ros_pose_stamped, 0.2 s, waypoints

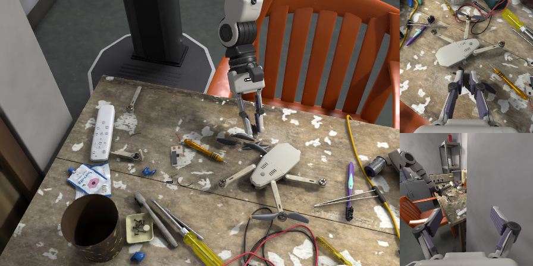R 475 -205 389, 52 85 -7, 85 -52 5, 96. L 624 553 58, 63 34 -70, 47 -88 0, 15. Camera 1229 630 852, -56 -19 -80, -27 96 -4
right_pose: {position: {x: 0.4745, y: -0.2047, z: 0.3886}, orientation: {x: -0.630, y: -0.372, z: -0.603, w: 0.319}}
right_gripper: {position: 0.0960}
left_pose: {position: {x: 0.6244, y: 0.5535, z: 0.0582}, orientation: {x: -0.894, y: -0.224, z: -0.376, w: 0.096}}
left_gripper: {position: 0.0145}

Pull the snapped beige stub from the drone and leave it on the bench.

right_pose: {position: {x: 0.4743, y: -0.2045, z: 0.3887}, orientation: {x: -0.630, y: -0.372, z: -0.603, w: 0.318}}
left_pose: {position: {x: 0.5867, y: 0.5308, z: 0.0484}, orientation: {x: -0.912, y: -0.163, z: -0.370, w: 0.065}}
left_gripper: {position: 0.0005}
